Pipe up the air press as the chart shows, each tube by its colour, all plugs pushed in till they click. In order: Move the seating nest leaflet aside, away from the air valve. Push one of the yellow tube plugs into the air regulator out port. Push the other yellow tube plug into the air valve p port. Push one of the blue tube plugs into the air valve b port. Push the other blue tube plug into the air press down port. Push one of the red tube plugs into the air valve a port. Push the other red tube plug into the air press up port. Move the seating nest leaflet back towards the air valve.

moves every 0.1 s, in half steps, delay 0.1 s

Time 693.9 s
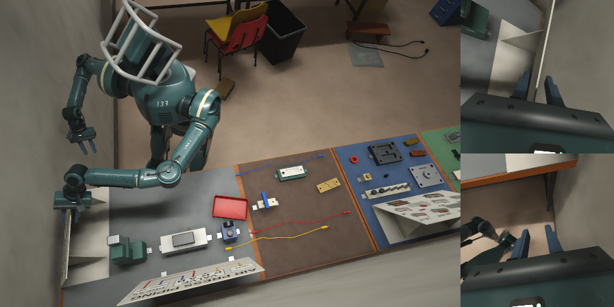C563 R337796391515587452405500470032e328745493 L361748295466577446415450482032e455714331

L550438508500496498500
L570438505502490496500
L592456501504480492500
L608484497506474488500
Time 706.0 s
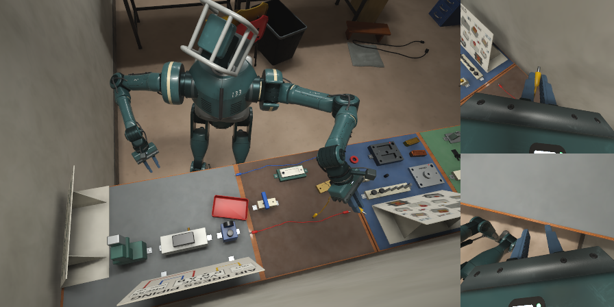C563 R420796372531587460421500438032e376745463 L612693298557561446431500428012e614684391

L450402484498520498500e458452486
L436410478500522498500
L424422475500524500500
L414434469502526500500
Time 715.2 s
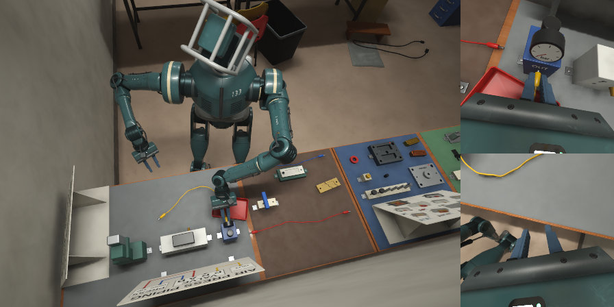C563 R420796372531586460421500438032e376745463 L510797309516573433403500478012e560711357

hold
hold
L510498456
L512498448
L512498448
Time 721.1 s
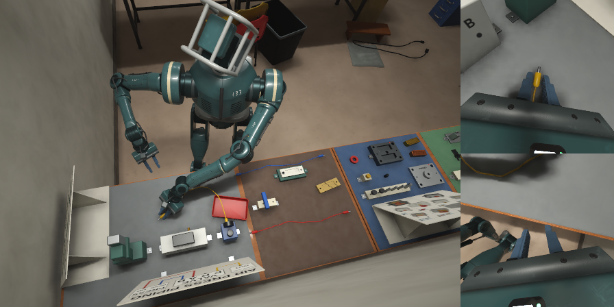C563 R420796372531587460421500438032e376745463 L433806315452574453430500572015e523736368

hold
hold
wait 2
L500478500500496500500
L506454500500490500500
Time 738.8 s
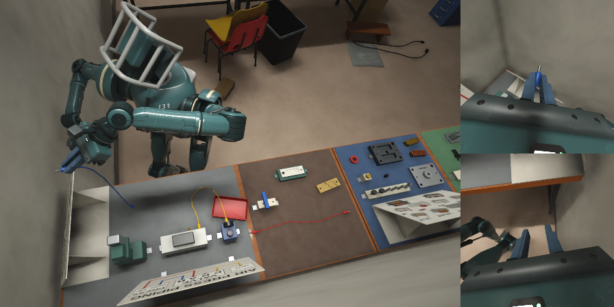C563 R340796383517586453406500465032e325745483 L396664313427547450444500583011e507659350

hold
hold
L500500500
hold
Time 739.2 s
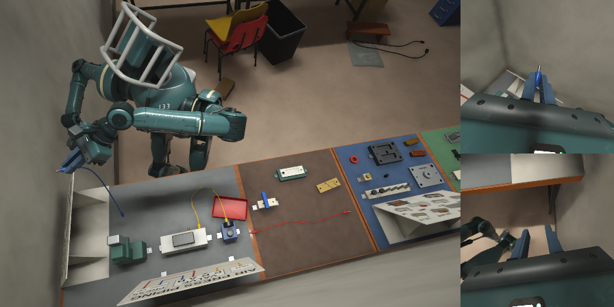C563 R340796383517587453406500465032e325745483 L395664313427547450444500583011e507659349

hold
hold
hold
hold
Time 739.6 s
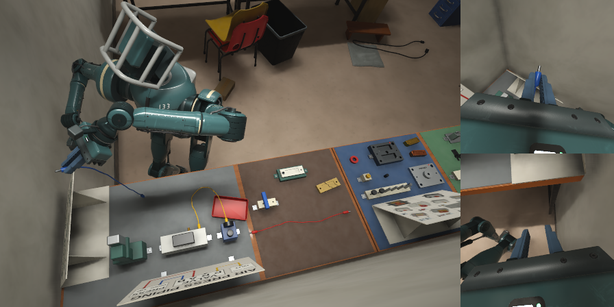C563 R340796383517587453406500465032e325745483 L395664313427547450444500583011e507659349

hold
hold
hold
hold
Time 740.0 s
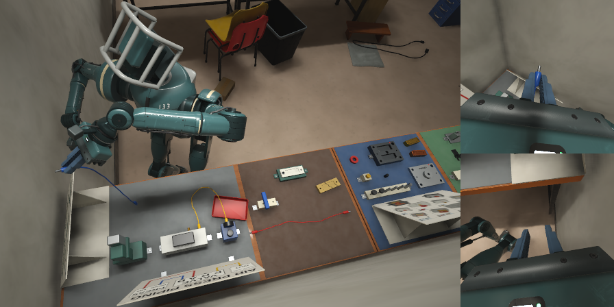C563 R340796383517587453406500465032e325745483 L395664313427547450444500583011e507659349

hold
hold
hold
hold
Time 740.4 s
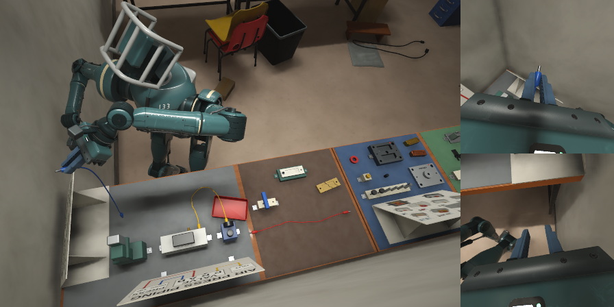C563 R340796383517587453406500465032e325745483 L395664313427547450444500583011e507659349

hold
hold
hold
hold
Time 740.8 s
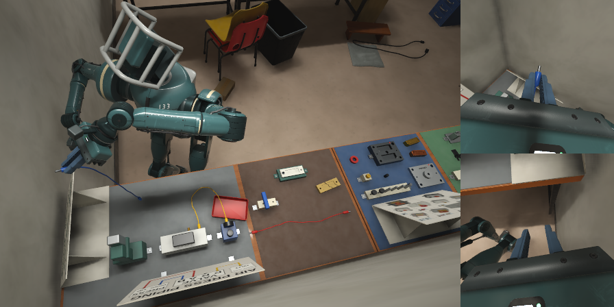C563 R340796383517587453406500465032e325745483 L395664313427547450444500583011e507659349

hold
hold
hold
hold
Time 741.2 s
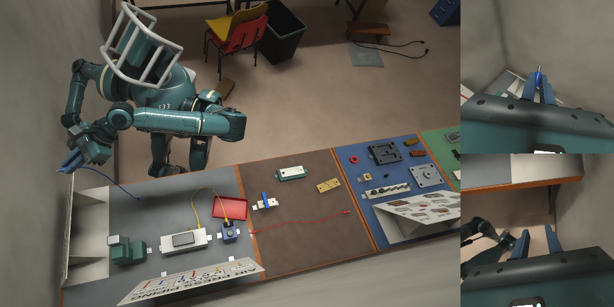C563 R340796383517587453406500465032e325745483 L395664313427547450444500583011e507659349

hold
hold
hold
hold
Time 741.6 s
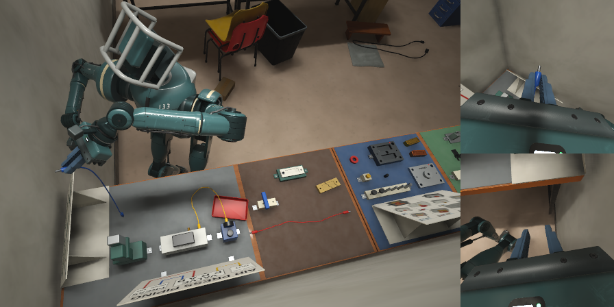C563 R340796383517587453406500465032e325745483 L395664313427547450444500583011e507659349

hold
hold
hold
L482520496502496498500
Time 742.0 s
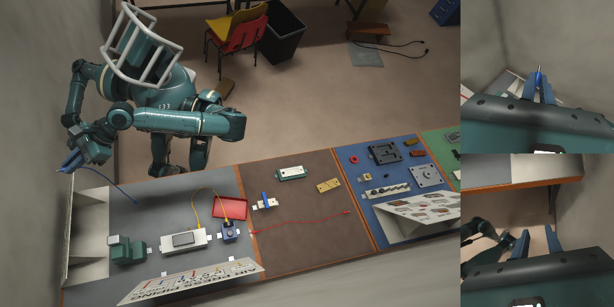C563 R340796383517587453406500465032e325745483 L395664313427547450444500583011e507659349

L464540494506492494500
L454554492512484488500
L454558490516478484500
L456560492518474482500
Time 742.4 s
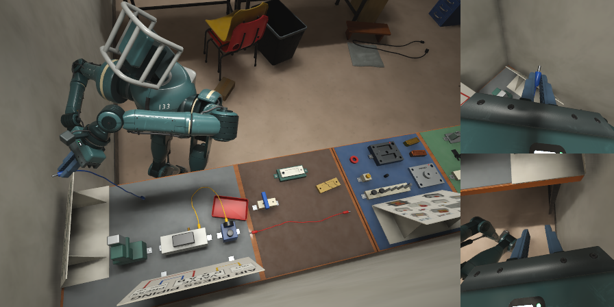C563 R340796383517587453406500465032e325745483 L389671312433553448439499579011e499657349

L458560496520474482500
L464562504520474482500
L474562514518474482500
L496558536516474484500
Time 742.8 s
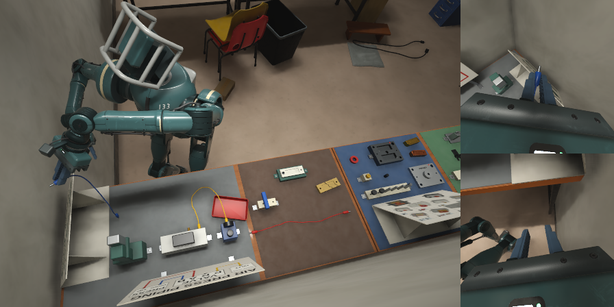C563 R340796383517587453406500465032e325745483 L380684311452569446424498565011e481656351

L518550558514476486500e478482528
L545536574510480492500e512472534
L563530580504482498500
L573534573500482500500
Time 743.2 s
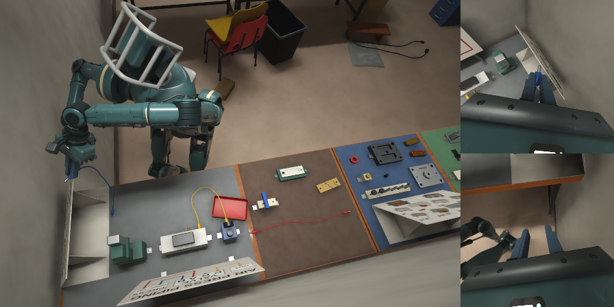C563 R340796383518586453406500465032e325745483 L385696325469578446413500549011e479651358

L575544565500482498500
L576558549502480498500
L576570531502474500500
L574582513502468500500e514502494
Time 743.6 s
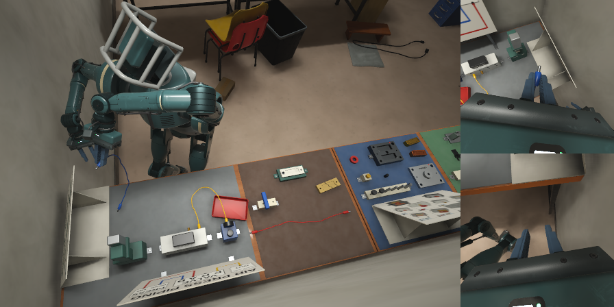C563 R340796383518586453406500465032e325745483 L399705337477578442408500538011e486647363

L568588499500466500500e498508482
L560592488500466500500e482508484
L554594482500468500500e472510488
L548596478500476500500e470516482
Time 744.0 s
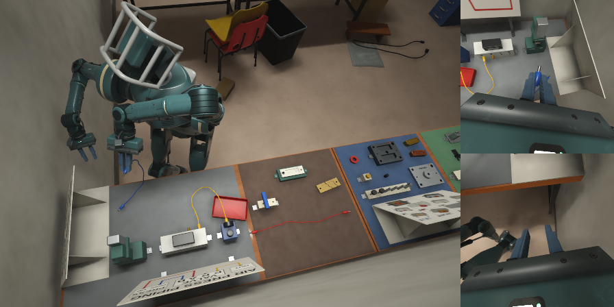C563 R340796383518587453406500465032e325745483 L414724337491578439401500514011e486648361

L542596474500484500500e472522472
L538598470502486500500e468528466
L536596468502488500500
L534596466500488500500
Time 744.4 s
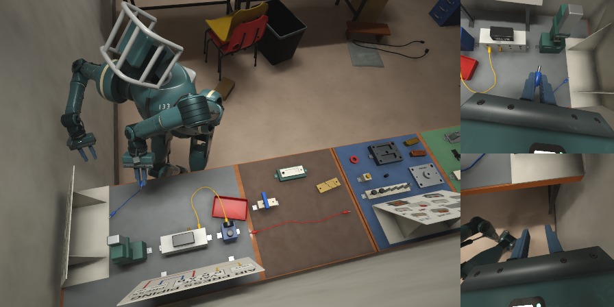C563 R340796383517586453406500465032e325745483 L423746331500579438400500499011e479653355

L534596464500488500500e479568432
L532596462500488500500e503596410
L532596460500488500500e521612410
L530594460500488500500e531620422
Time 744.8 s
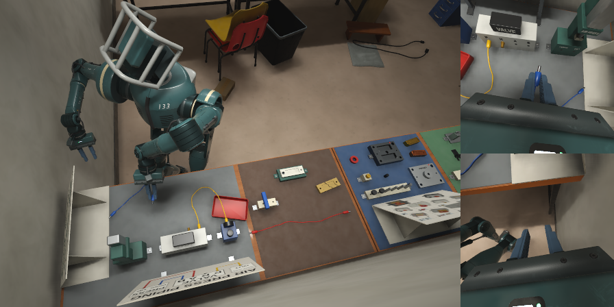C563 R340796383518586453406500465032e325745483 L431767323506579439401500490011e475667341

L530594460498488500500e541624434
L528592458498490502500e546622450
L528584458500492502500e548612468
L522562458500496500500e546586482
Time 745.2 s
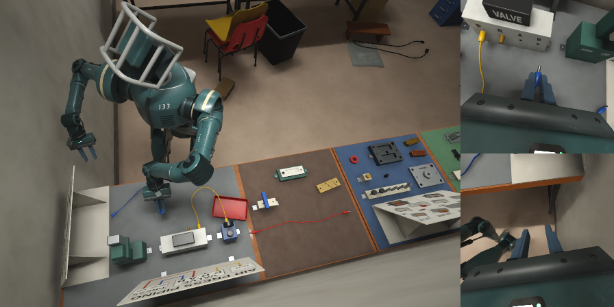C563 R340796383518586453406500465032e325745483 L437788313512579439402500481011e483694326

L514540462500498500500e534558492
L506518478e518530498
hold
L500498500
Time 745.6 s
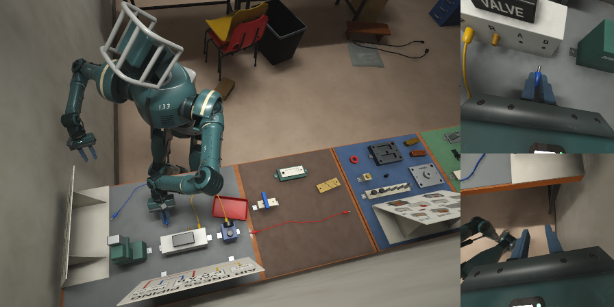C563 R340796383517587453406500465032e325745483 L441798306513579440402500479011e491708323

hold
hold
L502498482500498500500e512512500
L506498464500496500500e524520500
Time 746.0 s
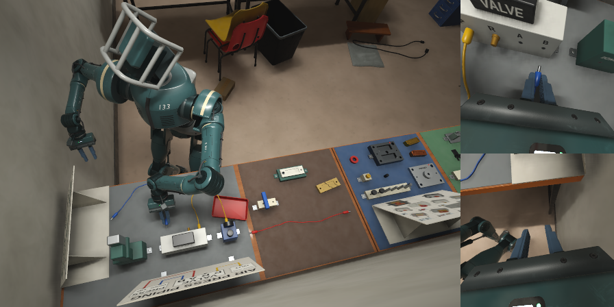C563 R340796383517586453406500465032e325745483 L441798306513579440402500479011e491708324

L508498462
L508498468
L506498476
L504500482
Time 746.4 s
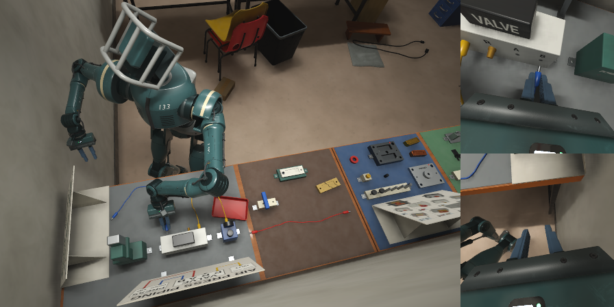C563 R340796383517587453406500465032e325745483 L442797298514579440403500477011e495710324

L502500484
L504500484
L502498488
hold
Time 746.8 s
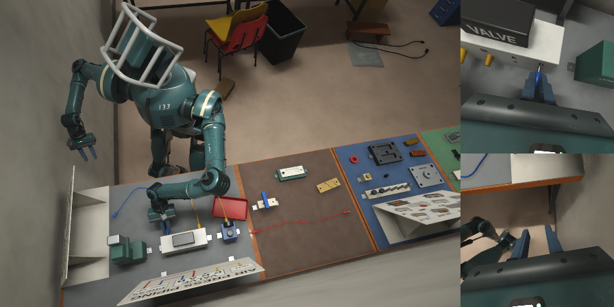C563 R340796383517586453406500465032e325745483 L443797295514579441403500477011e496710324

hold
L504498478
L506498466
L508498464
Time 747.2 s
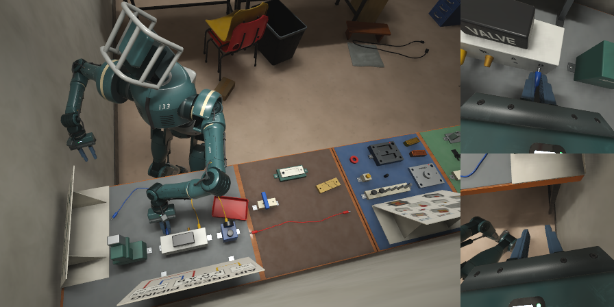C563 R340796383517586453406500465032e325745483 L443797294514580441403500477011e497710324

L510498456e514510502
Re500498500 L510500454e514516500
L508500460e508512500
Le506510500
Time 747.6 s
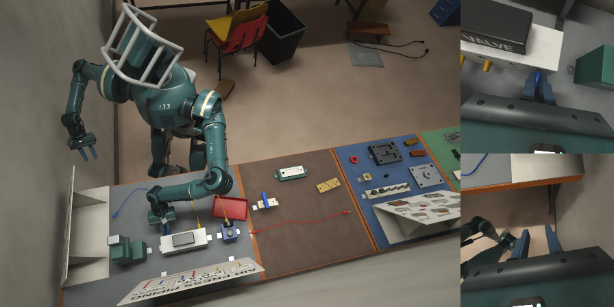C563 R340796383518586453406500465032e325746483 L443797293514581443403501478011e499712324

hold
hold
hold
L506500472
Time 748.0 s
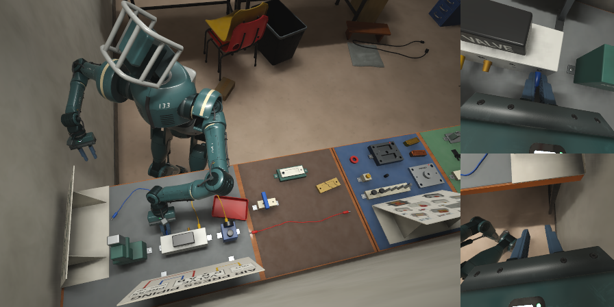C563 R340796383517586453406500465032e325745483 L443797293514581444403501478011e500712324

L504500482
L502500494
L500498502
hold
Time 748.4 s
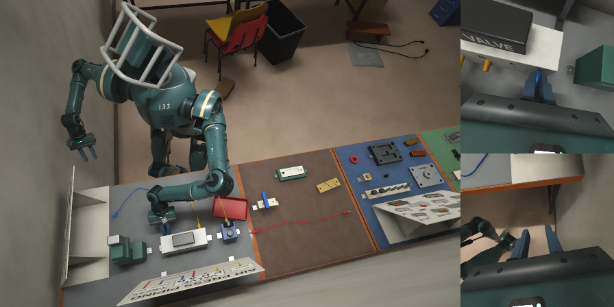C563 R340796382517587453406500465032e325745483 L443797293514580441403500477011e500713324

L500498502
hold
hold
L500500500498500500513
L498496502
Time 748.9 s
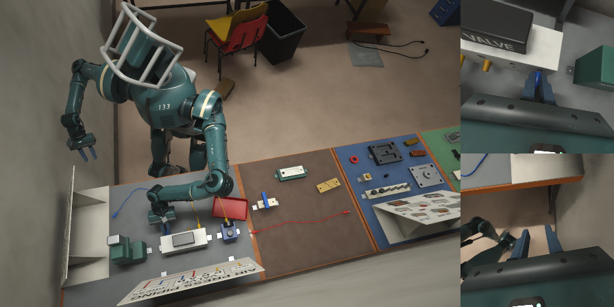C563 R340796382517587453406500465032e325745483 L443797293513579440403500478014e499713324

L494478518498502498500
L484460534500506500500
L456456548500518500500e480470500
L426460553498530500508e456474498
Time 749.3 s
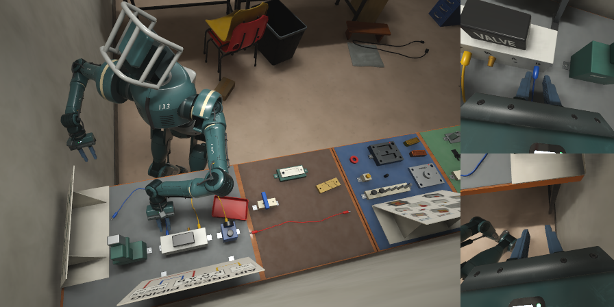C563 R340796383517587453406500465032e325745483 L441792298511579440402500481024e500711324

L406472553496538500500e446482496
L398482551498540500500e436492498
L396492549498538500500e432500501
L394494547498538500500e430502505
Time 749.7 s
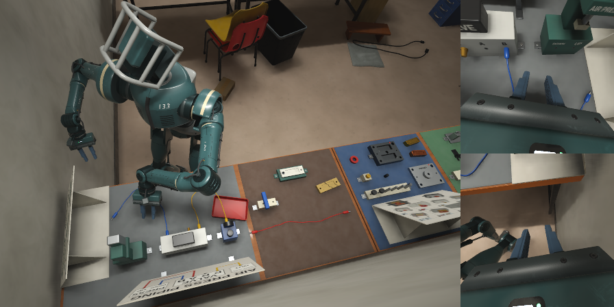C563 R340796383517587453406500465032e325745483 L420786310494578437400500509032e488707324

L392494547498538500500e428500509
L392496545498538502500e434506511
L392502543498538502500e434506515
L398510537498534500500
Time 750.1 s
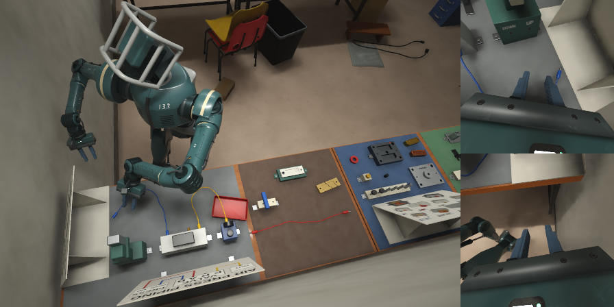C563 R340796383517587453406500465032e325745483 L397785320476577440407500537032e473707325

L424524515500522500500
L452536496500510502500
L480528490
L494510496
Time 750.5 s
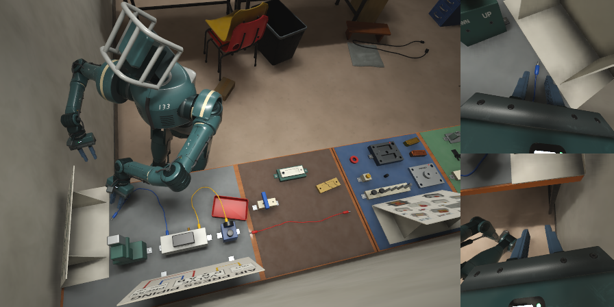C563 R340796383517587453406500465032e325745483 L382791323468576444413500550032e461712329

hold
hold
L494524488500498500500
L486548476500496500500
L484562472500496500500e480542510
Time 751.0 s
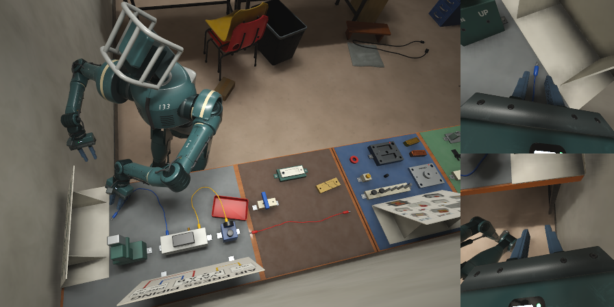C563 R340796383517587453406500465032e325745483 L381793321468576443413500549032e460715329

L484558472500496500494e478538512
L488546476e484532510
L492532484e492522506
L496514492
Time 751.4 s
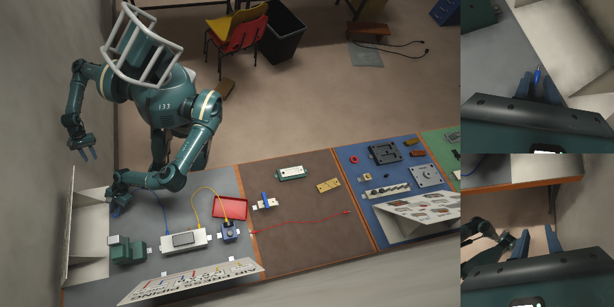C563 R340796383517587453406500465032e325745483 L378805316470576443412500547026e456723331

hold
hold
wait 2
L498504500500500500474
hold
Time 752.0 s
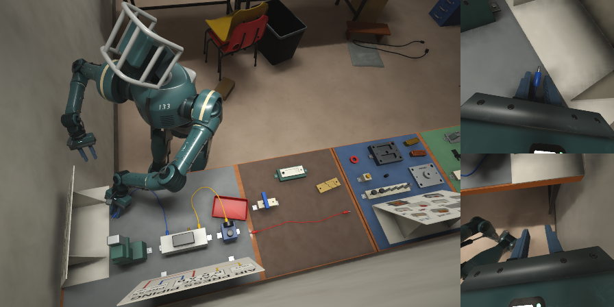C563 R340796383517586453406500465032e325745483 L377807315470576443412500547026e456724332

hold
L502502498
hold
hold
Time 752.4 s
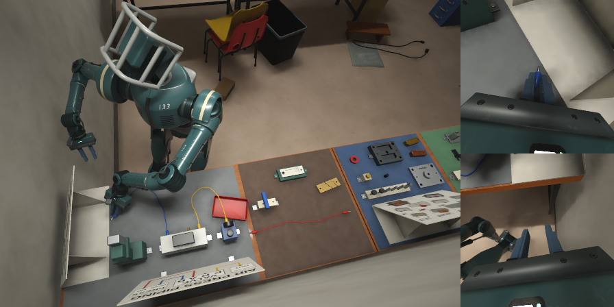C563 R340796383517586453406500465032e325745483 L377807315470576443412500547012e456724332

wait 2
L502478498500496500500
L506454496500492500500
L518446492500480500500
L532454484500470500500
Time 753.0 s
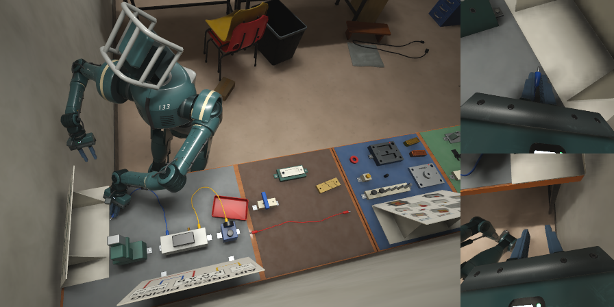C563 R340796382517587453406500465032e325745483 L378802314471576442410500544012e456721331

L544468476500464500500
L552482474500462498500e514488494
L558490472500462500500e514490494
L558494472498464500500
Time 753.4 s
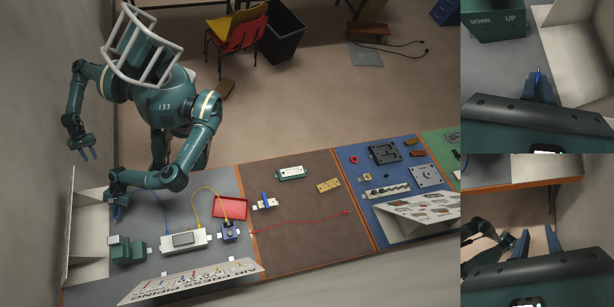C563 R340796383517586453406500465032e325745483 L387795310487576437402500520012e459718330

L558498472498464500500
L558502472500464498500
L558502466500466500500
L556506462500470500500
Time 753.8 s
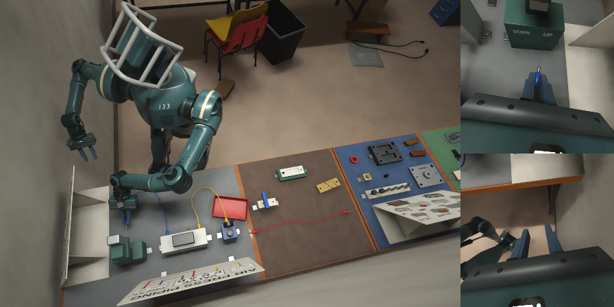C563 R340796383517587453406500465032e325745483 L399794304505576435400500493011e463718328

L540514460500482500500
L522518462
L510512476
hold
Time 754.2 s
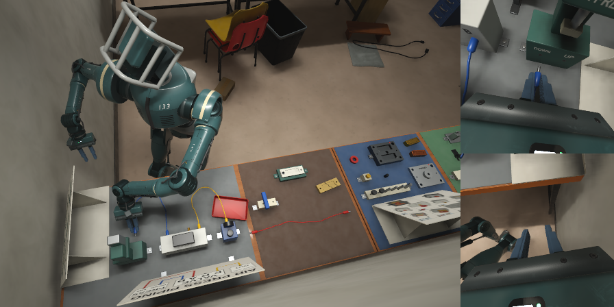C563 R340796383517587453406500465032e325745483 L408796295514576436402500478011e467720327

hold
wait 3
L498500502
hold
hold
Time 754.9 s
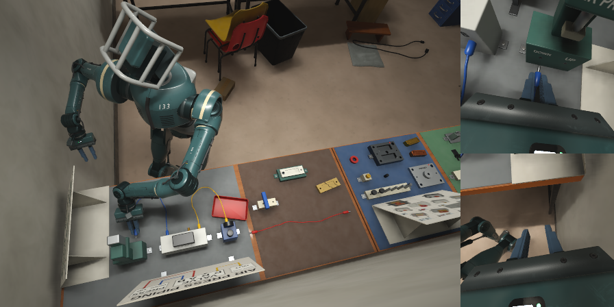C563 R340796383517587453406500465032e325745483 L409797294514576436402500479011e468720327

hold
L504498488
L508498476502498500500
L508498476
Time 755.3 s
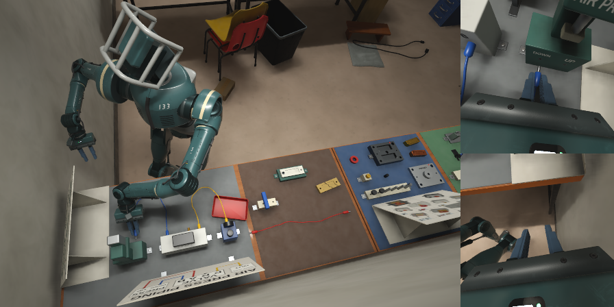C563 R340796383517586453406500465032e325745483 L409797292514576436402500479011e468720327

L504500484500500500500
L504500484
L504500482
hold
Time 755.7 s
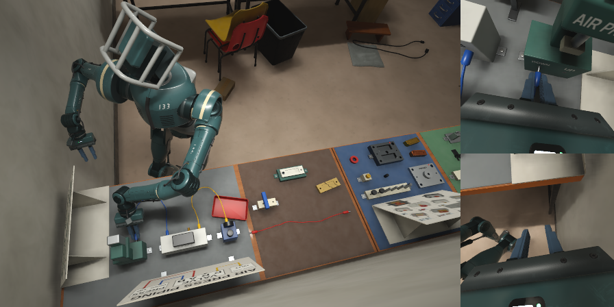C563 R340796383517586453406500465032e325745483 L410797288514577437402500478011e469720326

L502498492
hold
hold
L504498480
L508498468
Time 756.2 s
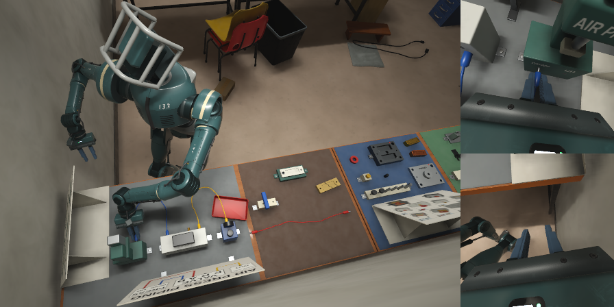C563 R340796383517586453406500465032e325745483 L410797287514577437402500478011e469720326

L508498464
L510498458
L510498456
L510498460
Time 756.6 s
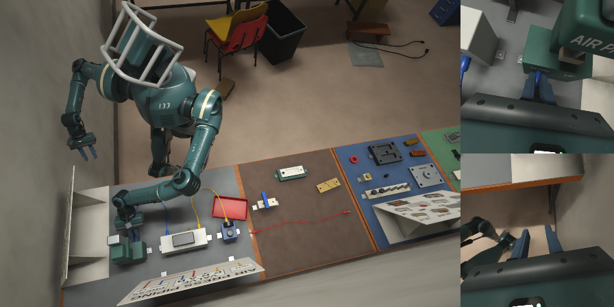C563 R340796383517586453406500465032e325745483 L411797286514578439402501478012e470720326

L508498462
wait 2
L506498474
L504498484e498492500
L502496494
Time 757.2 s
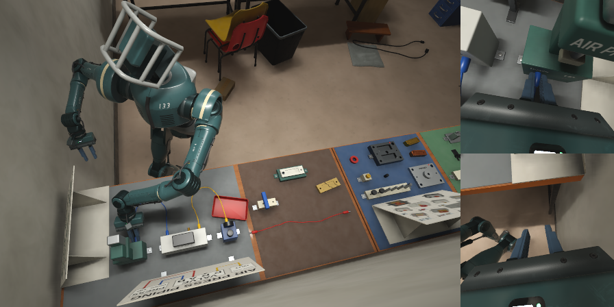C563 R340796383517586453406500465032e325745483 L411797286514578439402501478011e470721326

L500496502
L500496504
hold
hold
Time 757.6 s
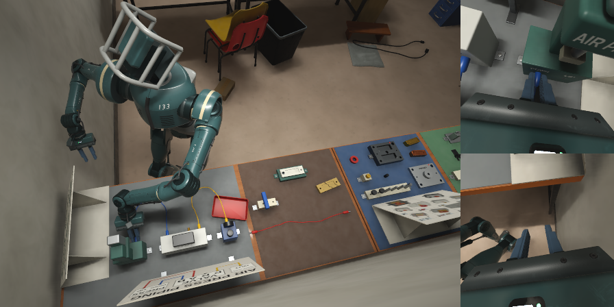C563 R340796382518587453406500465032e325745483 L411797286514576437402500478011e469720326

L500496502498500498513
L498492504
L496476516500498500500
L498458530500494500500
